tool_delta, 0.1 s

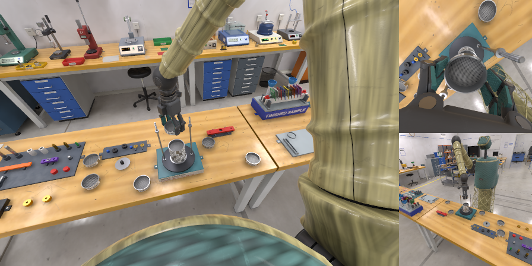R -120 494 521, 0 100 0, 73 0 -69, 80. Base. Head -15 46. Camera 781, 0 72 69, 100 0 0

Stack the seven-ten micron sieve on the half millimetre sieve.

R497505547500500500487 B500500500
